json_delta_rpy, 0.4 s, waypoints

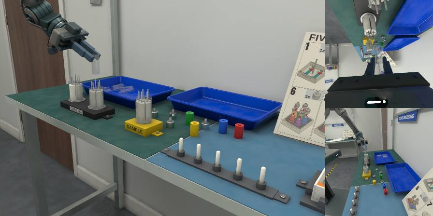R 516 154 180, 48 -69 -54, 85 53 9, 21. Base. Camera 210 -678 304, 53 79 -31, 83 -56 2

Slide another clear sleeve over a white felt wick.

{"arm": {"position": {"x": -1.6, "y": -0.2, "z": -4.4}, "rotation": {"roll": -1.2, "pitch": 0.9, "yaw": 0.3}, "grip": 0.18}, "base": {"forward": 0.1, "left": 0.0, "turn_left": 0.0}}
